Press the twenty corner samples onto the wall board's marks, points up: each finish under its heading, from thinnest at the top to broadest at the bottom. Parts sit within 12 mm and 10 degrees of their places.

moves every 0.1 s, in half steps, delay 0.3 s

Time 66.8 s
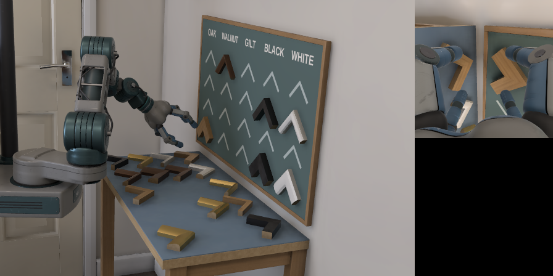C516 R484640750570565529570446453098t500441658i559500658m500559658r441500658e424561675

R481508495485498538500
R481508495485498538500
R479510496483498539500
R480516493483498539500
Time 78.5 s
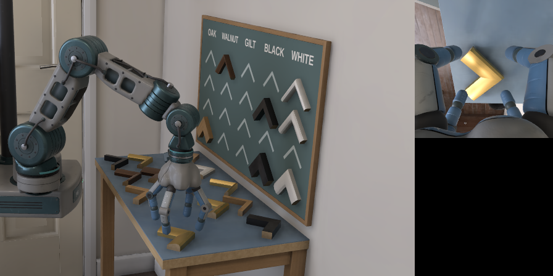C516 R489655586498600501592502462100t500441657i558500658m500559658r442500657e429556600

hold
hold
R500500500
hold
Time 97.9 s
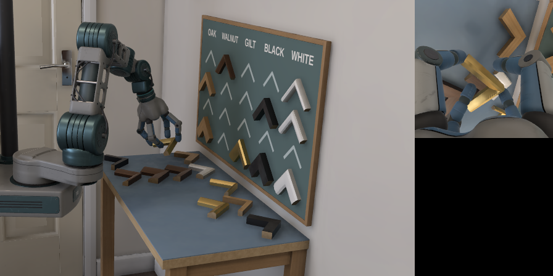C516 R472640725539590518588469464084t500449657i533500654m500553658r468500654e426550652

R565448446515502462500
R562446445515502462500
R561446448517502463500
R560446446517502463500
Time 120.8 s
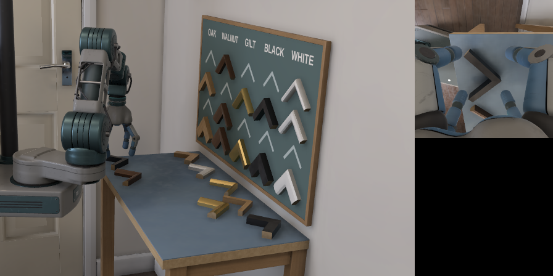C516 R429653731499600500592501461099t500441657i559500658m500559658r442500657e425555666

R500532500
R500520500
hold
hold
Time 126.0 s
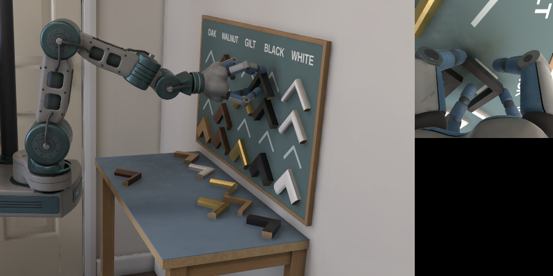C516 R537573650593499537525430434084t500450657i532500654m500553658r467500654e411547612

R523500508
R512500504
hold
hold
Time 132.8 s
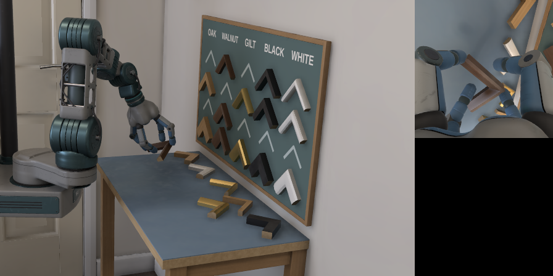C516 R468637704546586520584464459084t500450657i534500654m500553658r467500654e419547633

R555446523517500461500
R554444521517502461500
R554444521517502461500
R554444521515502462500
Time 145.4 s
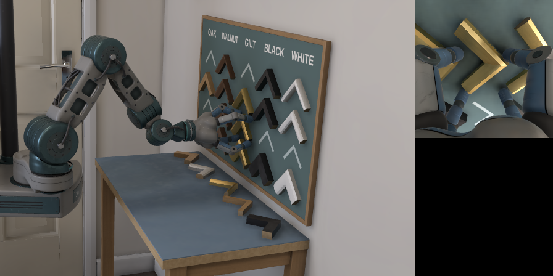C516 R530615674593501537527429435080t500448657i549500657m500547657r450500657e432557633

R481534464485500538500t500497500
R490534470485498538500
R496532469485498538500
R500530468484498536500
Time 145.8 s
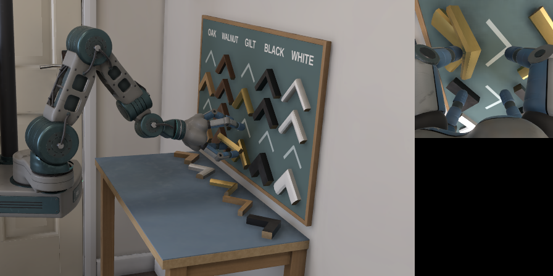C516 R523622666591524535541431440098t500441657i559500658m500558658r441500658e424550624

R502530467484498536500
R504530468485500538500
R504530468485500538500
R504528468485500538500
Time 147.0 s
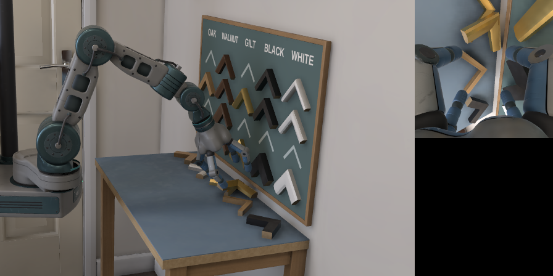C516 R524641646542589517585468458099t500441657i559500658m500559657r441500658e433551620

R511534474484500536500
R519542482484500536500
R523546487486500534500
R517532495491500521500
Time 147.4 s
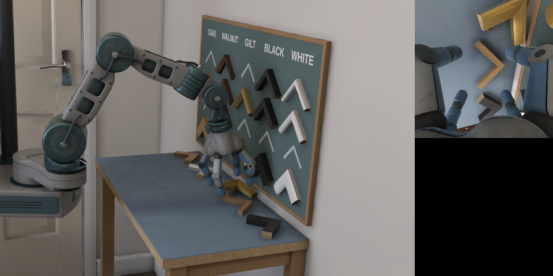C516 R524646640520598508590485460099t500441657i559500658m500559657r441500658e443554622

hold
hold
hold
hold
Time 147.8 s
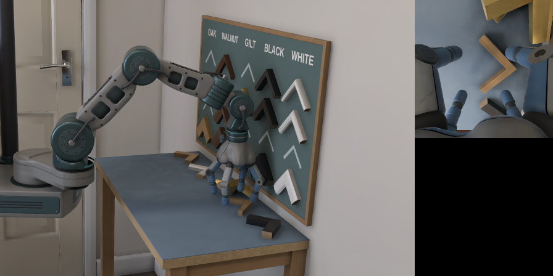C516 R527653638500600500592500461099t500441657i559500658m500559657r441500658e460563628

R498514501498500501500
R496526501
R499534503
R496532500
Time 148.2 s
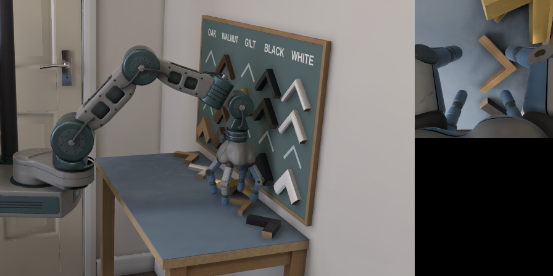C516 R527654638501600500592499461099t500441657i559500658m500559657r441500658e460563628

R484520493
R469506487
R461498483
R465500488
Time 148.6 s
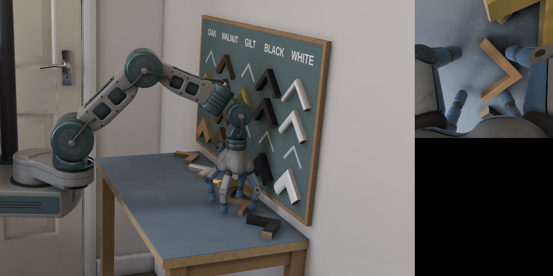C516 R525660637500600499592500461099t500441657i559500658m500559657r441500658e461564628

R489500509
R513500532501500502500
R524500544
R524500544e522518521
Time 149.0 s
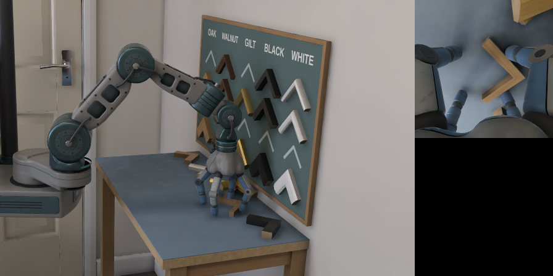C516 R519660635501600499592499461099t500441657i559500658m500559657r441500658e456561626

R515498526
hold
hold
hold
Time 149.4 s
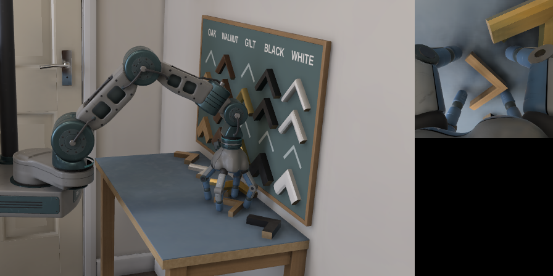C516 R524660644500600500592500461099t500441657i559500658m500559657r441500658e460564631

R501500502501502502500t500512500i488500500m500488500r512500500
R502500506
Rt500512500i488500500m500488500r512500500
R501500502t500501499i499500499m500497499r501500499
Rt500504499i496500498m500490498r504500498
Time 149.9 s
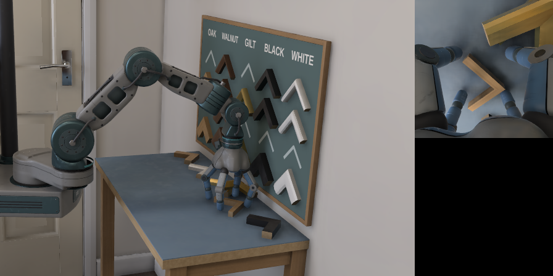C516 R524660644499600500592501460088t500447658i554500658m500554658r446500658e461564631

R500498500t500508498i490500497m500483497r510500497
R500486500t500510498m500483497
R497472503501502497500t500513498i489500498m500481497r511500498
R484462519506500487500t500513498i493500499r507500499
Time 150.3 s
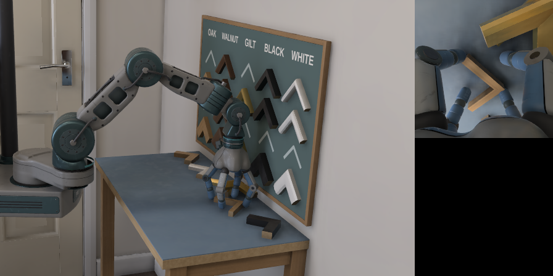C516 R524660645499600500592501460086t500448657i547500657m500553657r453500657e461565631

R468456539510500477500
R462450556511500470500m500480496
R467448567513500469500
R472448576513500469500
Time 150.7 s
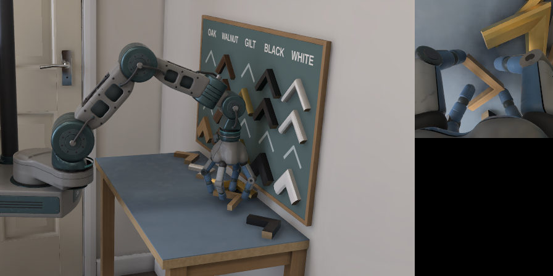C516 R521653649508600503591494460084t500449657i535500654m500553658r465500654e452559630

R474448580514500471500
R473448584512500471500
R472446587511498470500
R472444587513498469500
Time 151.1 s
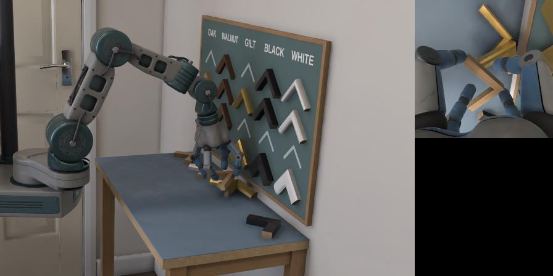C516 R516642664530594512588477458084t500449657i534500654m500553658r466500654e436551629

R473442584513500469500
R473442584513500469500
R472442587511500470500
R472440587511500470500
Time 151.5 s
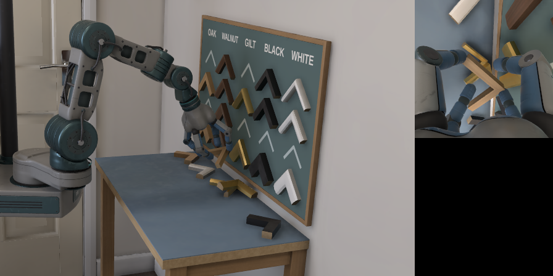C516 R511630682551584520581462456084t500449657i534500654m500553658r466500654e425547629

R470438585511500470500
R470438585511500470500
R470436585513500467500
R470436585513500467500
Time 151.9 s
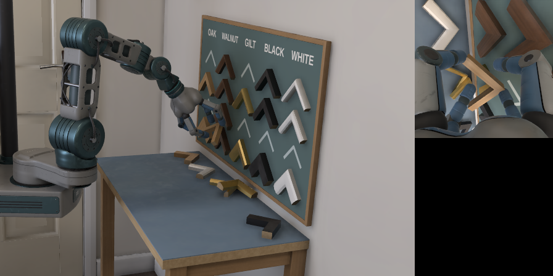C516 R506619698566571526573451452084t500449657i534500654m500553658r466500654e422546630

R470436585511500468500
R472436585511500470500e500510569
R472434587513500469500
R473434582513502467500
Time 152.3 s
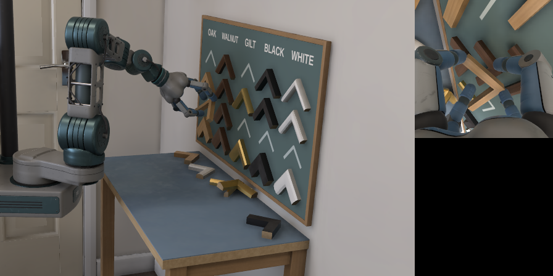C516 R499603718581549533558439447084t500449657i534500654m500553658r466500654e423546639

R476436585513500467500
R483436587513500467500
R494436582513500467500
R506442579511500468500
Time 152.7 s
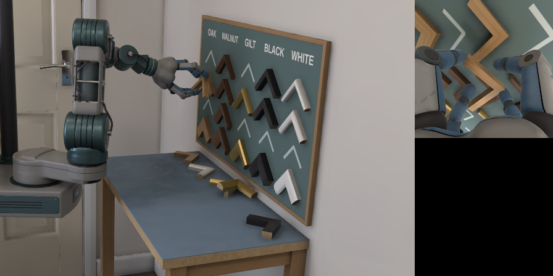C516 R495590734589530535546433442084t500449657i534500654m500553658r466500654e422548650

R513450570511502470500
R512470540507502480500
R507490517503500490500
hold
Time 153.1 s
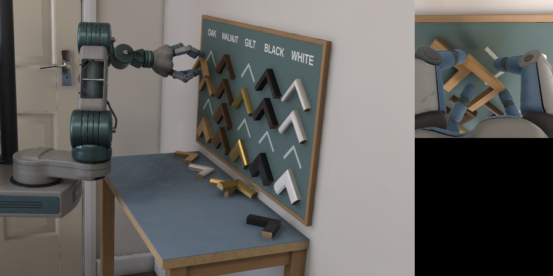C516 R494575752593504537529430435084t500449657i534500654m500553658r466500654e422553672

hold
hold
hold
R515500505501500502500
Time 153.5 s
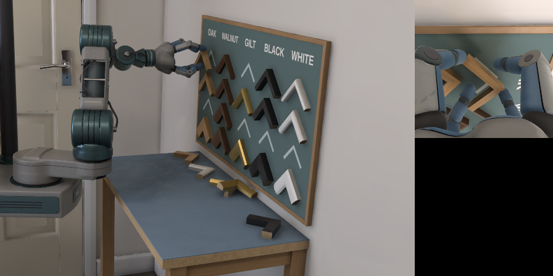C516 R495573754593499537526429434084t500449657i534500654m500553658r466500654e422554674

R528500510
R532500511499502503500
R523500508
R512498504
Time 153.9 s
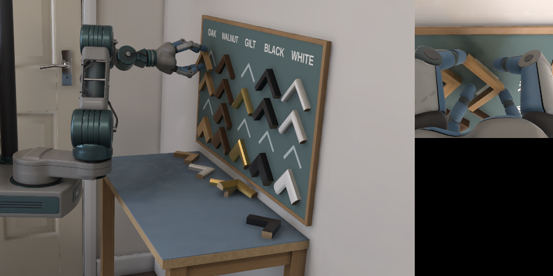C516 R498573755593500537526430434084t500449657i534500654m500553658r466500654e423554675

hold
hold
hold
R505500502t500506499m500490499
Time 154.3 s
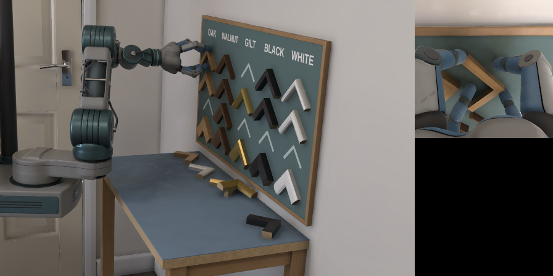C516 R500573756593501536526430434084t500449657i534500654m500553657r466500654e424555676

R504500500t500501500m500501500
Rt500498500i502500500m500502500r498500500
R500500500t500496500i505500500m500504500r495500500
R481500490t500489500i518500502m500509500r482500502
R461504483499500503500t500489500i521500502m500510500r479500502
R452524478495498515500t500496500i518500502m500504500r482500502
R456550481488498529500t500502500i511500501m500498500r489500501
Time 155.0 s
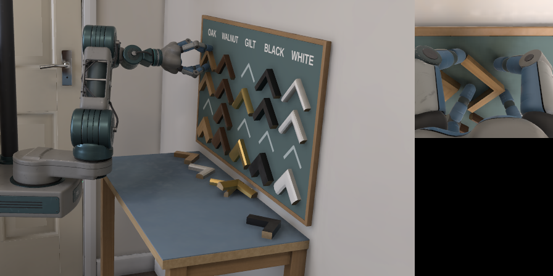C516 R500573756593501536526430434089t500447657i535500654m500555657r465500654e424555676

R465564484484498535500
R474572489482498535500
R483574490483498537500
R487574490484498536500
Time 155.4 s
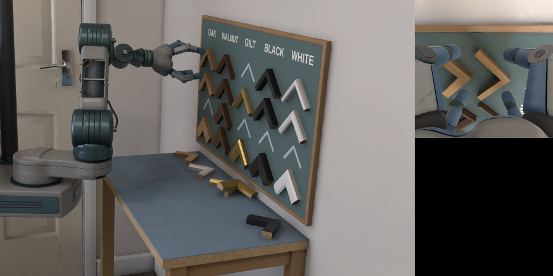C516 R492579753592512537534430437104t500439657i556500657m500562658r444500657e421553671

R492574490484498536500
R493576492483498537500
R493574494483498537500
R493572494483498537500
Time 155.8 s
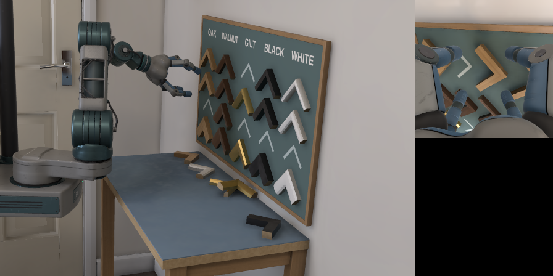C516 R487595750585538535552434446099t500441657i558500657m500560658r442500657e422551667

R495572493484498536500
R497570493484498536500
R494568491484498536500
R494566491483496537500
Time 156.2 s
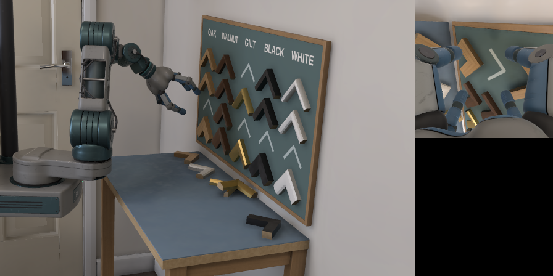C516 R485613749570566529571445455099t500441657i558500657m500560658r442500657e425551668

R495566493484496536500
R497564493484498536500
R496562491484498536500
R497560493484498536500
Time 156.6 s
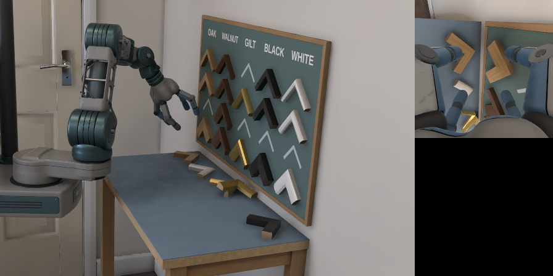C516 R483627747552582522582458461099t500441657i558500657m500560658r442500657e429553670

R500558494484498536500
R503558497484496536500
R512556502484496536500e558546541
R521550504486498534500e563554544
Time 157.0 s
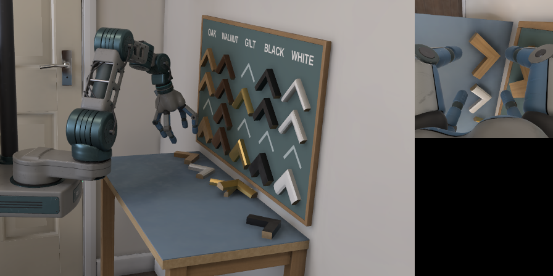C516 R482642745526596511592479466099t500441657i558500657m500560658r442500657e438558677

R518532501491500521500
hold
R498500501501500502500
hold
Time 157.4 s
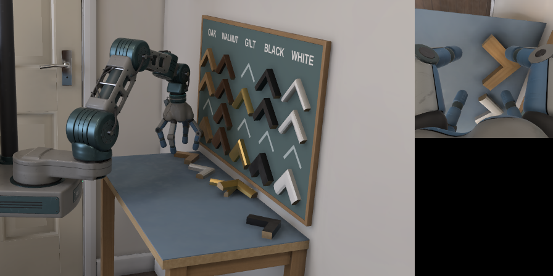C516 R483652745504600501595497469099t500441657i558500657m500560658r442500657e447565684

hold
hold
hold
R499506498t500494500i506500500m500505500r494500500
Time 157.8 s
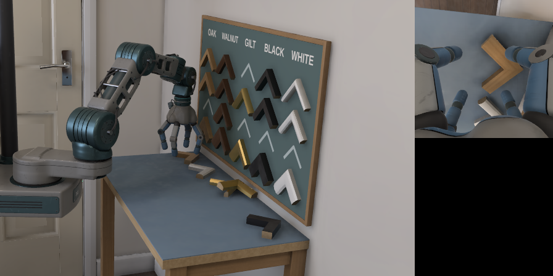C516 R484653745500600500595500470099t500441657i558500657m500560658r442500657e449567685

R499514498t500491500i509500500m500508500r491500500
R500528500
R497538499
R480530489t500499500
R461510479
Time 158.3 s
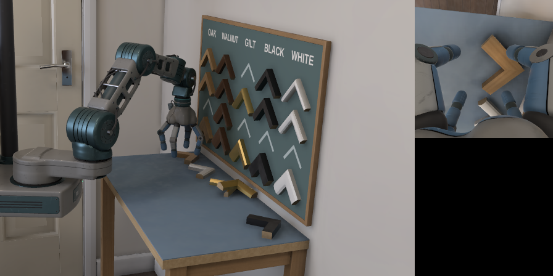C516 R484655745500600500595500469111t500435657i564500657m500564658r436500657e450568686

R454498476
R458498480
R484500504
R514500529
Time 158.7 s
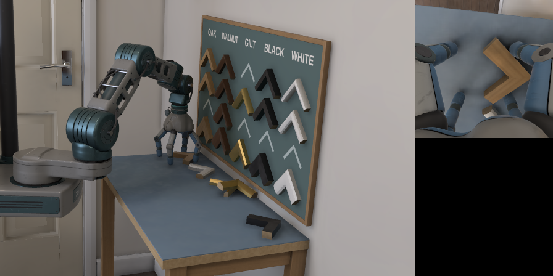C516 R479660742500600500595500469116t500432657i567500657m500567658r433500657e447566683

R531502546
R531500544501500502500
R518498527
R506500510
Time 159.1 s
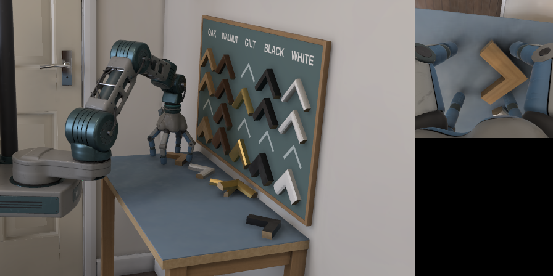C516 R477660745500600500595500470116t500432657i567500657m500567658r433500657e447567686

hold
hold
R501500504500498500500t500512500i487500500m500488500r513500500
R502500506
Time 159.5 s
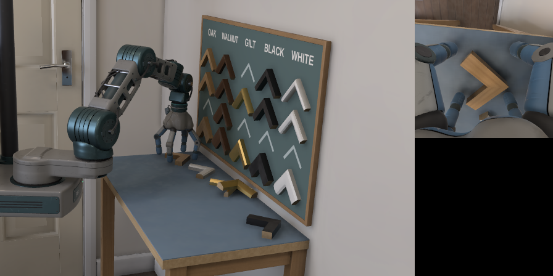C516 R481660749499600500595501469116t500432657i567500657m500567658r433500657e449569690

Rt500512500i487500500m500489500r513500500
Rt500512500i488500500m500488500r512500500
Rt500511500i489500500m500488500r511500500
Rt500502500i497500500m500496500r503500500
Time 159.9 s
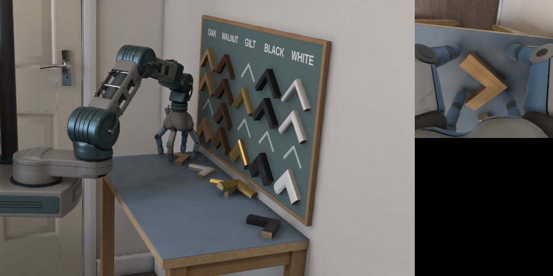C516 R481660750499600500595501470096t500443657i557500657m500558658r443500657e449570690

Rt500504499i494500499m500490498r506500499
Rt500508498i490500498m500484497r510500498
Rt500510497i488500497m500483496r512500497
R500498500t500514497i488500497m500481496r512500497
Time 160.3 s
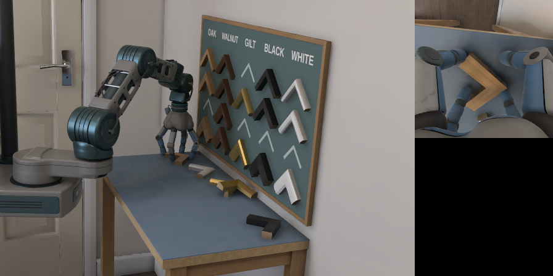C516 R481660750499600500595501470086t500448658i548500657m500554658r453500657e449570690

R500486500
R498472501501500497500t500513498
R490458497507500484500
R483452494512502471500
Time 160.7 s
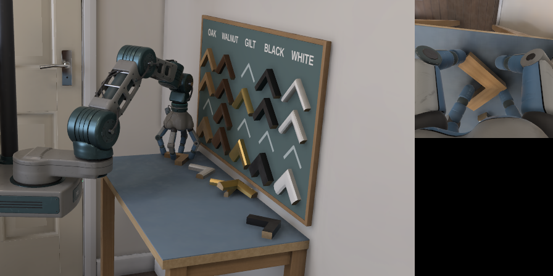C516 R481660750499600500595501470084t500449657i535500654m500553657r465500654e449569690

R486448493514502466500
R496450495516502464500
R504456499516502464500
R506460500516502464500
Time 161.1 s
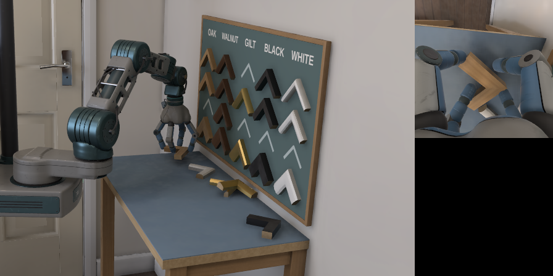C516 R479651750513599507595490469084t500449657i533500654m500553657r468500654e441562683

R510468503516502464500
R510474503517504461500
R510476503517504461500
R509474501517502463500
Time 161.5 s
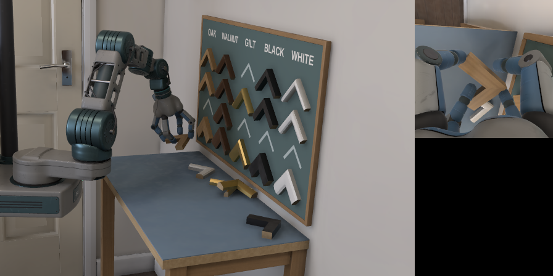C516 R481642750537591517589470466084t500449657i532500654m500553657r468500654e432557676

R509476501516502464500
R507474501516504464500e473510502
R505474502516504464500
R506474500517502463500
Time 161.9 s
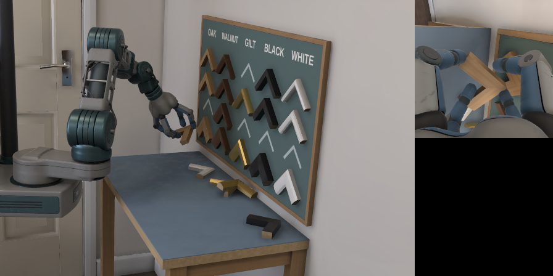C516 R483636751560575527578452459084t500449657i532500654m500553657r468500654e427556674

R506474500517502463500
R506470500516502464500
R509468501516502464500
R512468502517502463500
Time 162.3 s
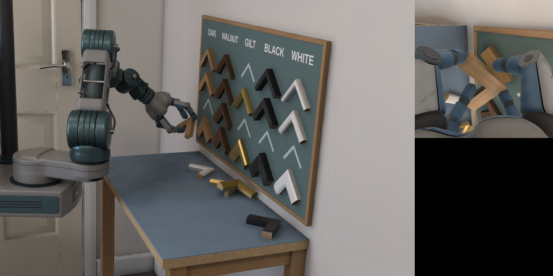C516 R485630751578553533563439451084t500449657i532500654m500553657r468500654e421559676

R517468504517502463500
R525468507517504461500
R535468512517504463500
R539472512514502466500
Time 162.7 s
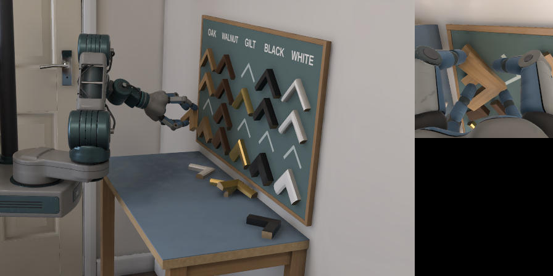C516 R488623751589528537545431443084t500449657i532500654m500553657r468500654e418564682

R526482507508502477500
R510494503504500490500
hold
hold
